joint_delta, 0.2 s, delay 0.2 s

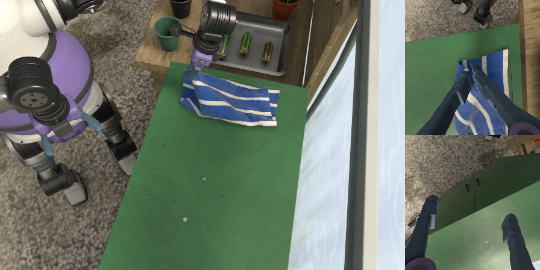R joints 114 0 -88 75 -67 98 -103, 440 67 1190, 0 0 -100, 0 100 0, 100. L joints -36 99 46 107 118 -98 77, 368 419 1103, -14 -28 -95, -79 61 -6, 2. Torso joints 277. Camera 876 136 1886, -37 24 -90, 52 85 1

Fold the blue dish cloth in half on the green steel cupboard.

L534337503595393442391502
